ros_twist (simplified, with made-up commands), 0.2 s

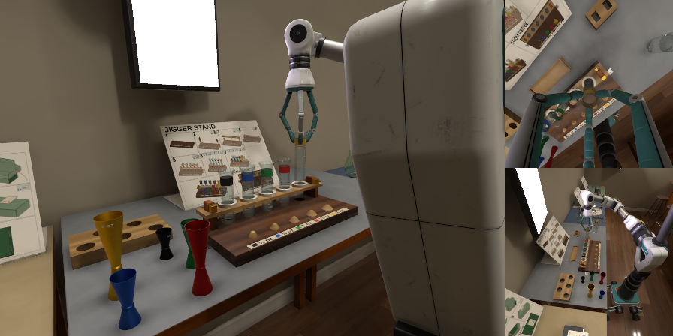R 477 -357 216, -2 1 -100, -98 -18 2, 26, tips 0 -18 199, 17 10 199, -17 10 199. Base. Camera -12 303 308, 71 -67 -21, -69 -72 -3

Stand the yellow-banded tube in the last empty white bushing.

twist: {linear: {x: -0.001, y: 0.001, z: -0.024}, angular: {x: 0.00, y: 0.00, z: 0.00}}
gripper: {position: 0.011}
thumb: {thumb_x: 0.000, thumb_y: 0.000, thumb_z: 0.000}
index: {index_x: 0.000, index_y: 0.000, index_z: 0.000}
middle: {middle_x: 0.000, middle_y: 0.000, middle_z: 0.000}
cmd_vel: {linear: {x: 0.000, y: 0.000}, angular: {z: 0.00}}
